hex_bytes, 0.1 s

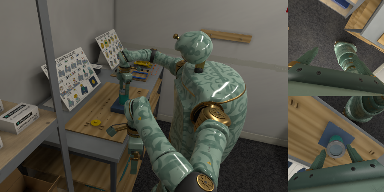R -74 587 1081, 0 100 0, 51 0 -86, 67. L 9 565 530, 0 100 0, -1 0 100, 110. Base. Camera 1586, 4 50 87, 100 -8 0

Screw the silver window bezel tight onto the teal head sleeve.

80080080080080080064C800800800800800800000800800800
